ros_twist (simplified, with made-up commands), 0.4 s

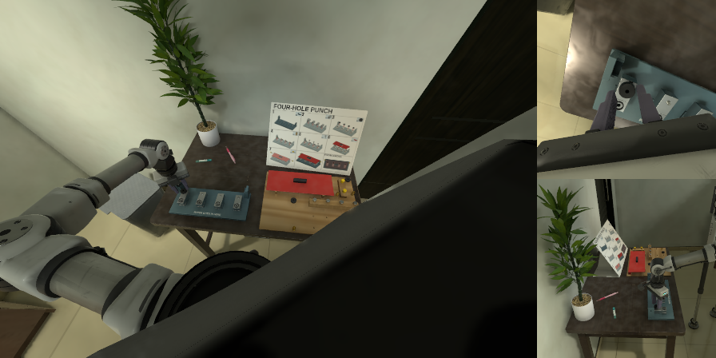R 783 90 74, 0 0 -100, 3 -100 0, 31. Camera 235 -35 702, 53 -28 -80, -47 -88 0

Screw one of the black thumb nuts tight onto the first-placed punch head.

twist: {linear: {x: -0.001, y: 0.001, z: 0.001}, angular: {x: -0.01, y: 0.00, z: 2.06}}
gripper: {position: 0.031}
